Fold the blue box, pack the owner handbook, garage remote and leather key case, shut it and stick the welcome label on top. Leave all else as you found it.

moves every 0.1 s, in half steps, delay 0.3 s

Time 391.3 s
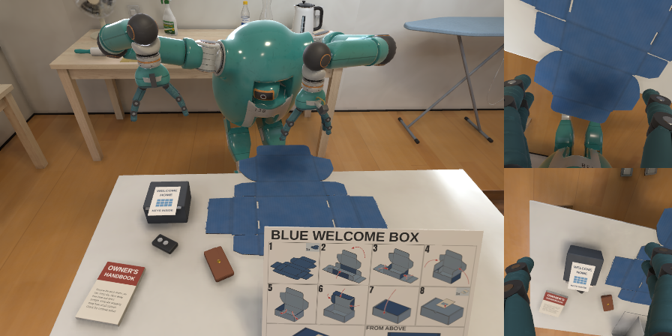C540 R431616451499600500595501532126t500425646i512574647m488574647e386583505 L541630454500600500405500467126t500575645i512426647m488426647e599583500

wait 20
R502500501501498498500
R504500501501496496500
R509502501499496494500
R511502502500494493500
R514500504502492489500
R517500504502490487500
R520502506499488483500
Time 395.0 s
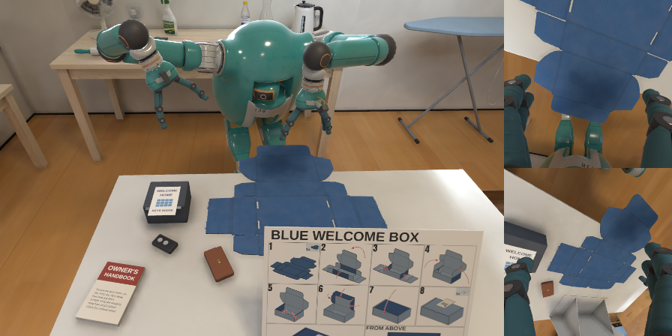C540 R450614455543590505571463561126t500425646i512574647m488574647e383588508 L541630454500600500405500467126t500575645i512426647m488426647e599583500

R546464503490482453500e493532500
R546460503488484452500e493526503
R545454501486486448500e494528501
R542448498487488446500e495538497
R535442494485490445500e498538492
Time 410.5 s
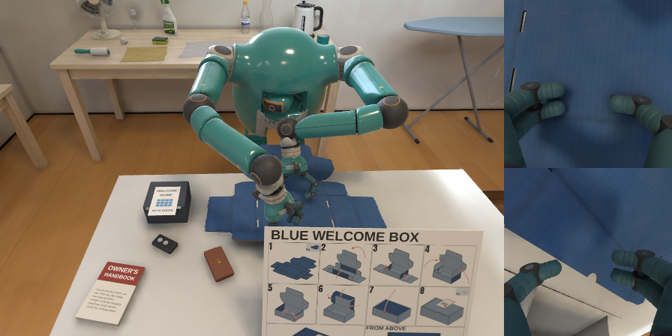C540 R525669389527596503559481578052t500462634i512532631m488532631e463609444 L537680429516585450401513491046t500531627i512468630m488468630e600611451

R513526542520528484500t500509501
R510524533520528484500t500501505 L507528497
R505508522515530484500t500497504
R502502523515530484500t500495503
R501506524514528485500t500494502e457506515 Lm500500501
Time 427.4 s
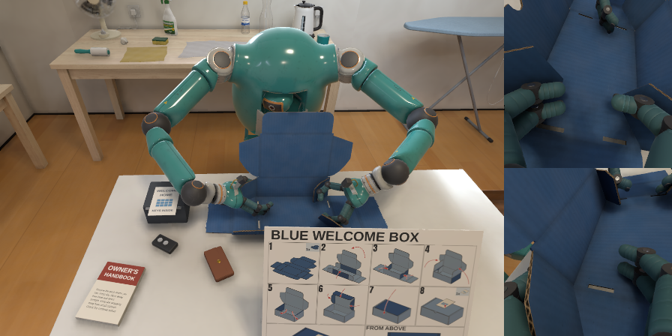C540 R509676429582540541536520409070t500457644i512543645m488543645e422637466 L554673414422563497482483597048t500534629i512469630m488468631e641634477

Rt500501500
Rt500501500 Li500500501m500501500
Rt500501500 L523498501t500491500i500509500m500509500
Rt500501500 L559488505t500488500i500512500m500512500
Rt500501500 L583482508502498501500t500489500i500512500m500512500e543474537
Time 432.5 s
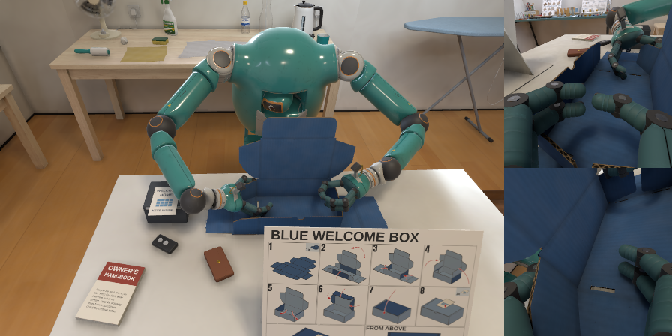C540 R509674428582533547536535414072t500455644i512543645m488544646e426638463 L553663412411520459461513591006t500513629i512489630m488490630e648650497

R503522502502498504500t500502500 L491524496m500499501
R503522502502498504500 L494522498m500500501
R503522502
Rm500522498 L498522499
Lm500501500
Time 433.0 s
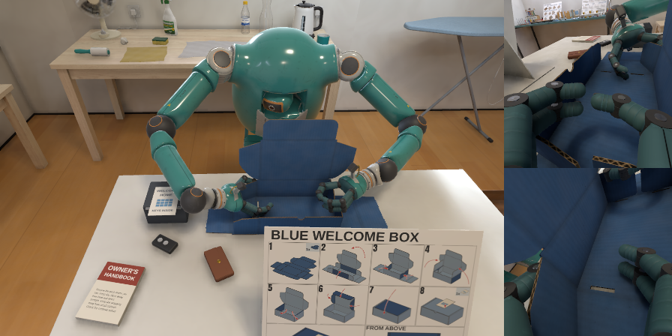C540 R509674428581534547536534413070t500457643i512543645m488544646e426638463 L551663412411519458461517591006t500512629i512489630m488488631e647651497

Lt500501501
Rt500501501m500521498 Lm500502500
L498524499
Rt500500501 Lt500501500m500501499
hold
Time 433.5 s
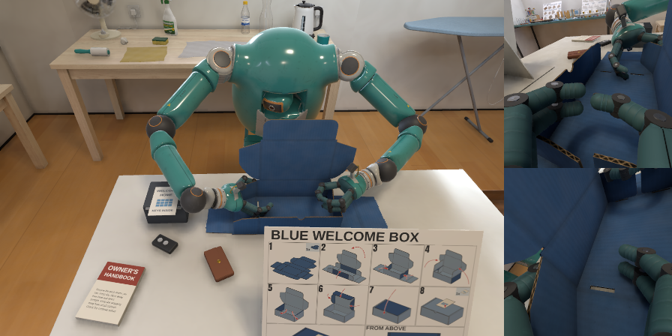C540 R509674428581535547536534413069t500457644i512543645m488544646e426638463 L551663412411519458461517591006t500511629i512489630m488488631e647651497

R501518503504500505500m500520498
R492504509503504507500
R478492512496510509500t500500499
R452490504482524517500m500515498
R433494500467534521500t500499500m500507499
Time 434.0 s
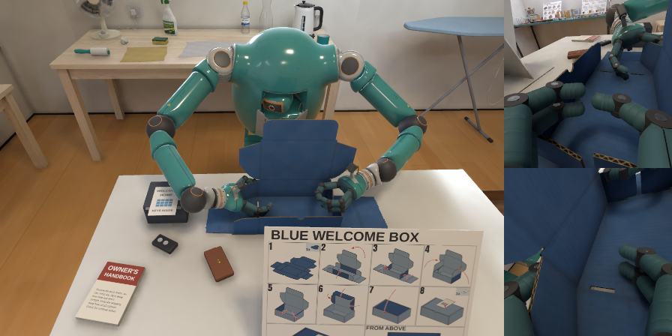C540 R509674428581535547536534413070t500457645i512543645m488545645e425638463 L551663412411519458461517591006t500512630i512489630m488490630e647651497

R431498503457530522500m500491501 Lm500499501
R440504497455524521500t500499500m500484501 Lt500500499
R464504472470514514500m500484501e470460528
R486504448484506506500m500490500
R509502434m500495500 L500524500
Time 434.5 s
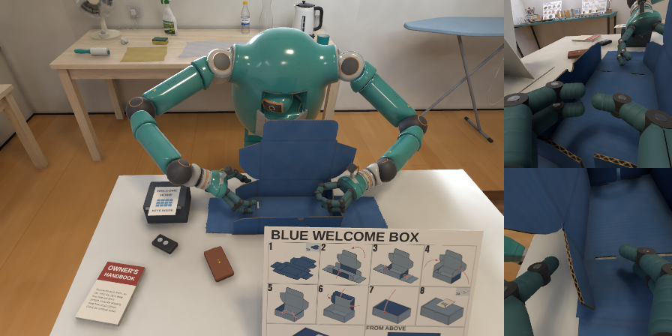C540 R496673429581555519512516402078t500456644i512543645m488560644e406627477 L551663412411519458461517591006t500513630i512489630m488489630e647651497

R532502440
R551502454
R561502473
R560500496500502500500
R554502512
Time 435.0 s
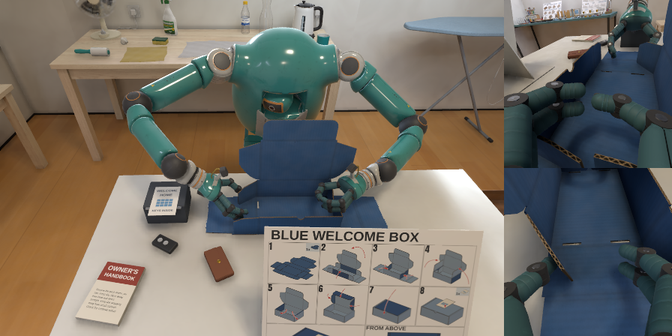C540 R494674417578562504505501400071t500455644i512543645m488544645e407625475 L551663412411519458461517591006t500512629i512489630m488489631e647651497

R550502518 Lt500500501
R530502517
R471502505e480486516
R417504496
R396504492
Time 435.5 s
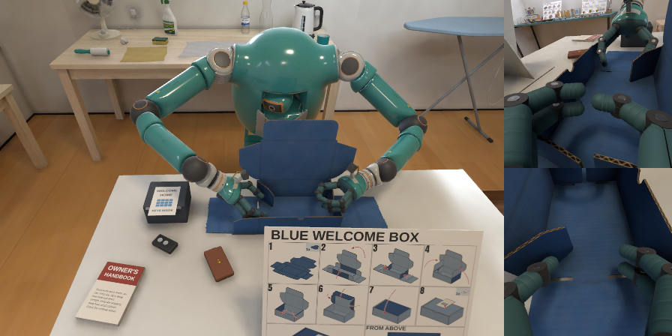C540 R509674416578562504504500400070t500456644i512543645m488544645e414627469 L551663412411519458461517591006t500512629i512489630m488489631e647651497

R395506489
R400502481
R418502465
R460502436e527506470
R508502422e553510441
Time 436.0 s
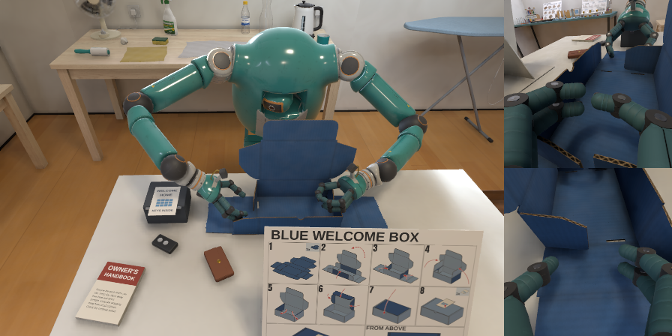C540 R490674416578562503504500400070t500456644i512543645m488544645e406624476 L551663412411519458461517591006t500512630i512489630m488489631e647651497

R554500447
R569502490
R546502532
R520502558
R520502565 Lt500500499
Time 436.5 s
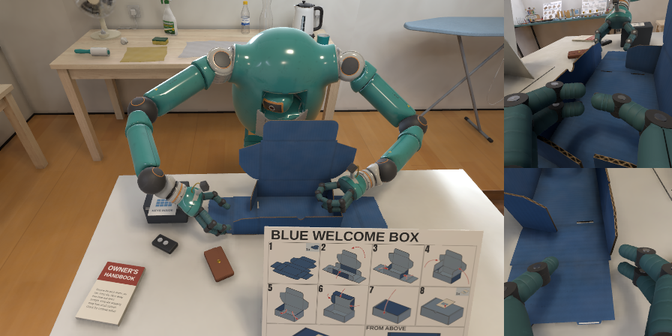C540 R484674403579562504504501400070t500456644i512543645m488544645e412626469 L551663412411519458461517590006t500512630i512489630m488489631e647651497

R535502561i500498500 Lm500500499
R547502545
R555502526i500496500
R557502504i500495500
R555500488e530504469 Lt500500501m500499501
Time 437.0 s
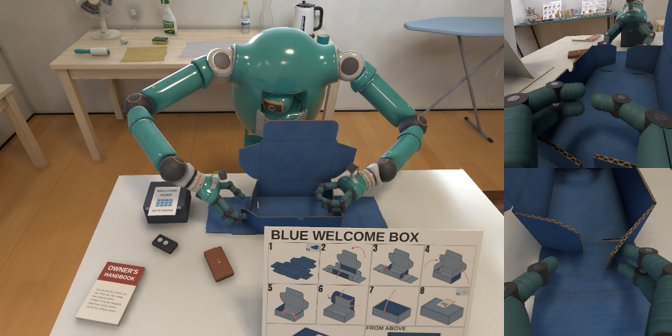C540 R493674416578562503504500400071t500456644i512546645m488544645e407625475 L551663412411519458461517591005t500512629i512489630m488489631e647651497

R554500483
R548502486
R527502491 Lm500500501
R509502494i500501500 Lt500501500
hold
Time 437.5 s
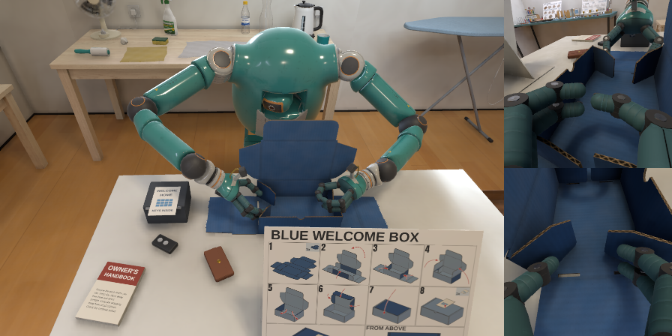C540 R508674418578562504504500400068t500457644i512541645m488544645e412626470 L551663412411519458461517591005t500512629i512489630m488489630e647651497

Ri500502500
Rt500499500i500503500
hold
R501504496i500504500
R502504494t500498501
Ri500504501
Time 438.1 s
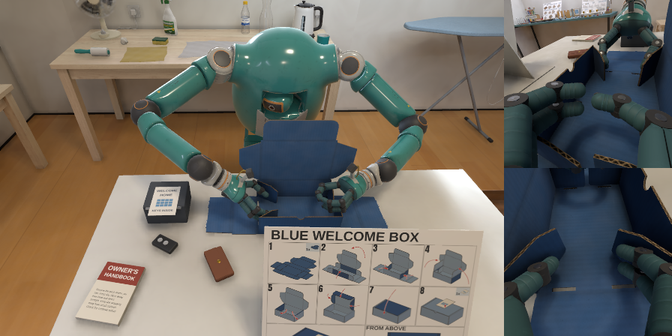C540 R511674417578562503504500400068t500457644i512540645m488544645e414627468 L551663412411519458461517590006t500512630i512489630m488489631e647651497

Lm500501500
Ri500503500
Rt500499500
Rt500498501i500504501m500501502
Rt500488501i500513501m500509502
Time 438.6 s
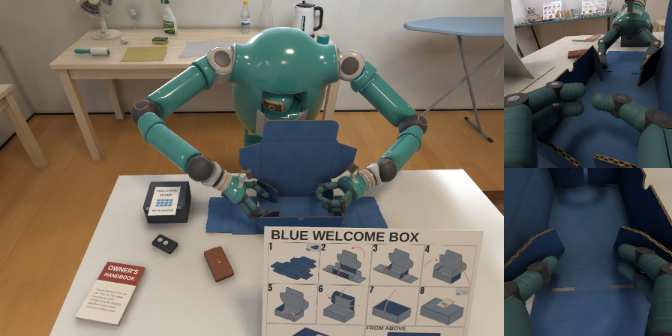C540 R511674417578562503504500400071t500456645i512543646m488544645e414627468 L551663412411519458461517590006t500512630i512489630m488489631e647651497

R504502498t500480500i500521500m500514501 Lm500501499
Rt500480499i500521498m500512500
R504500498t500485498i500517497
R506500499t500490498
R507500500i500507498
R507500500i500506498 Lt500499499m500501500
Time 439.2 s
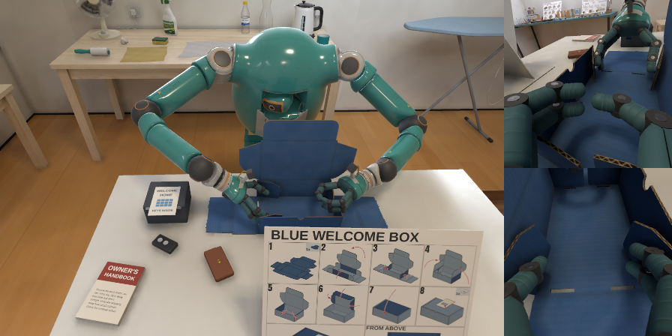C540 R511674416578562503504500400099t500441646i512559647m488556647e415627468 L551663412411519458461517590006t500512630i512489630m488489630e647651497

R510500499i500505499
R512500500t500497499i500503499m500499500
R512500500t500505501i500497501m500496501
R512500500t500511501i500492501m500492501
R510500499500498500500t500514501i500490501m500490501 Lm500502500
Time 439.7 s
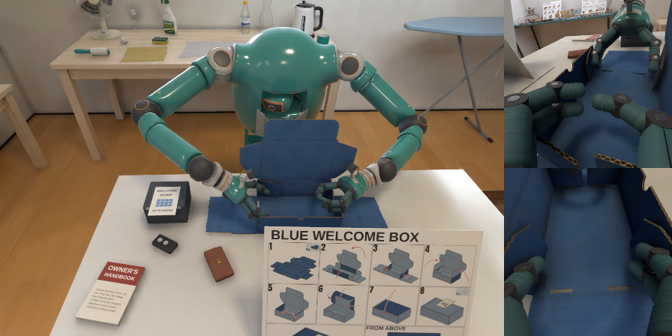C540 R512674416578562503504500400105t500439646i512563647m488558647e415627467 L551663412411519458461517591006t500512629i512489630m488488631e647651497

R507500497m500493501 Lt500500501
R504502498t500502500i500497500m500499500
R504502498t500496500m500503500
R506502499t500493499i500503499m500505499
Rt500493499i500504499m500505499
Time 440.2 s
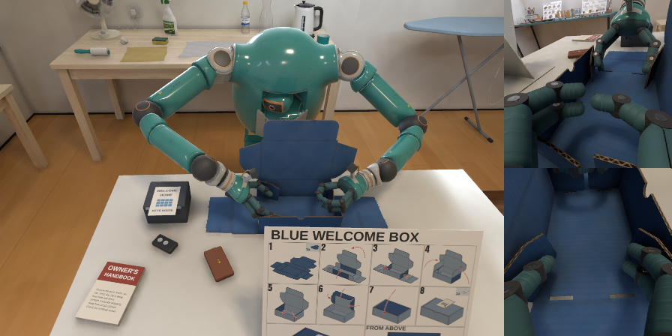C540 R514673416578562504505500400081t500453647i512552648m488549648e416627466 L551663412411519458461517590005t500512629i512489630m488490630e647651497

R502500497t500494499i500504499m500505499
Ri500504500
Rt500496500m500503500 Lm500500501
R501502498i500503500 Lt500501500
Rt500497499i500503499
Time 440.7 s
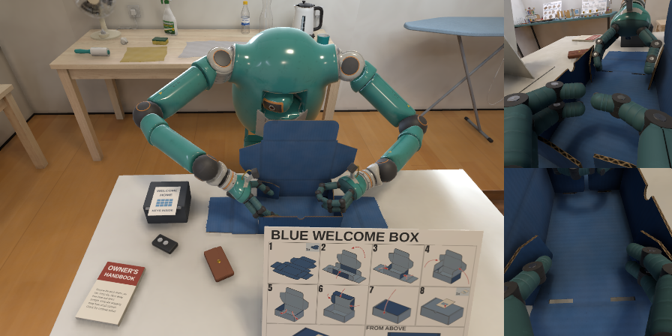C540 R515673416578562504505500400090t500447646i512553647m488554647e417627466 L551663412411519458461517590005t500512630i512489630m488490630e647651497

hold
Lm500500499
Rt500498500m500501500
R499502497t500500501i500499500m500495500
R482496498t500513500i500492500m500486500 Lm500499500
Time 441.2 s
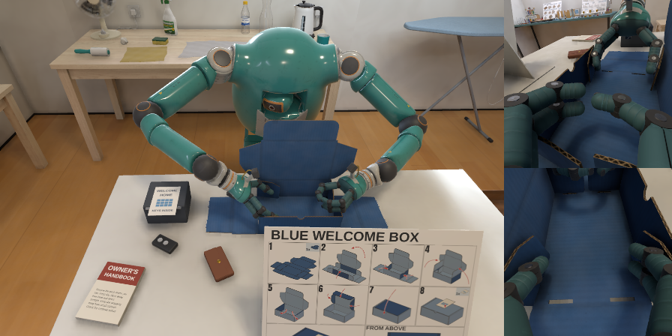C540 R515673416578562504505500400095t500444646i512556647m488557647e417627466 L551663412411519458461517590006t500512630i512489630m488489631e647651497

R456488498t500526498i500482500m500478499
R436476496t500535495i500475499m500473498
R427464495t500530493i500477497m500476496
R423460493498498503500t500519495i500483497m500483497e466462526 Lt500500499
R421460489492492509500t500511491i500486496m500488490e471454522
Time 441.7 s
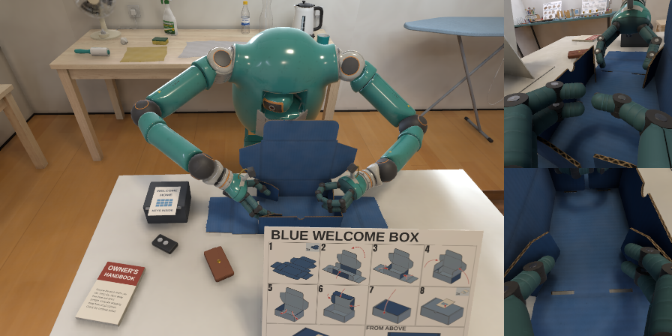C540 R510672417578562504504500400072t500456646i512547647m488544647e414626468 L551663412411519458461517591006t500512630i512489630m488489630e647651497

R442474491490490512500t500479496i500509490m500512490e483466511
R476492494t500476497i500510487m500517495
Ri500514495m500512494
Rt500493498i500504495
R499502497t500499498 Lt500500501
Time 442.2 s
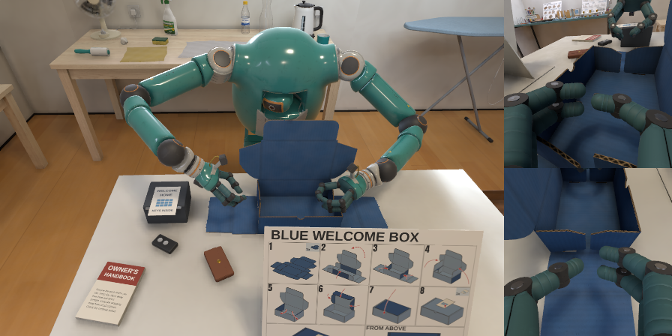C540 R492662415575566503508496400016t500487636i512521643m488518639e406617475 L551663412411519458461517591006t500512629i512489630m488489630e647651497

Rt500502496 Lm500501500
R499502497499500502500t500507497i500496498m500496498
R488502492490490512500t500500499i500500499m500500499
R474500488477480528500t500500499m500501500
R468502484472474536500t500499498
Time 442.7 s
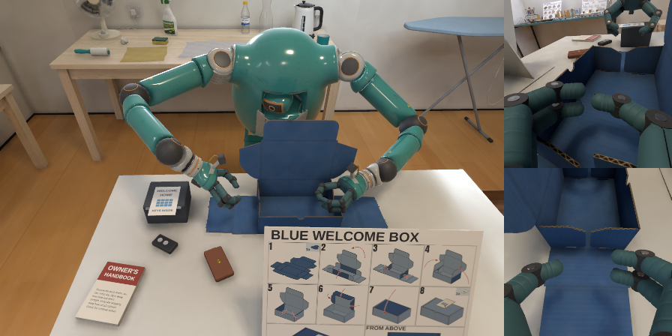C540 R490662415574567504509495401050t500465633i512532631m488532631e406617475 L551663412411519458461517591006t500512629i512489630m488489630e647651496

R466504483469472540500
R466508483468470541500 Lm500500501
R466508483467470543500
R468508484468470541500 Lt500501500
R468508484469470540500
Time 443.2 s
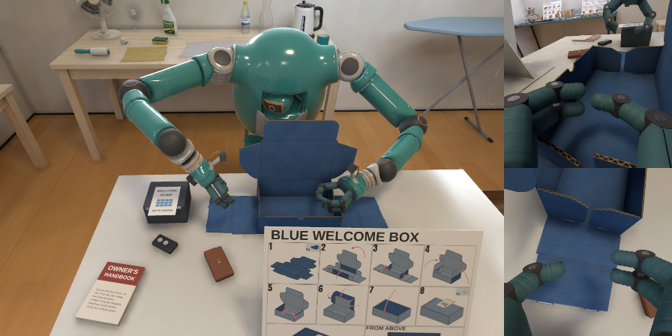C540 R483663412555584501530481407048t500467630i512532630m488532630e407612472 L551663412411519458461517591005t500512630i512489630m488489630e647651496

R467522485468472541500
R469536485469474540500
R479554489480482527500
R490568493491492511500e500518500
R497554498
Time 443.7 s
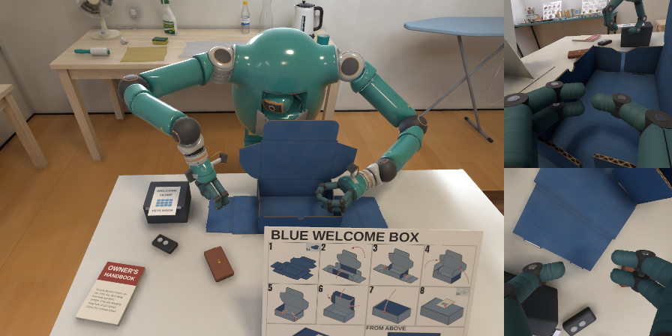C540 R472666408521596484564474428048t500467630i512532630m488532631e408608471 L551663412411519458461517591006t500512630i512489630m488489631e647651496

hold
Lm500499499
hold
hold
hold
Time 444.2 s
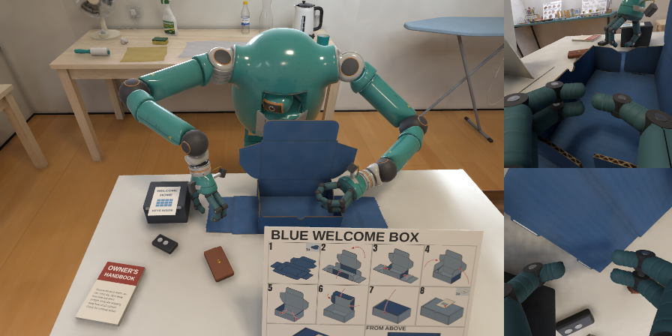C540 R469678407511596476573475437048t500467630i512532630m488532631e408611471 L551663412411519458461517591006t500512630i512489630m488489631e647651496

hold
Lt500499500m500500501
hold
L498524499500502507500
hold
Lt500501500
hold
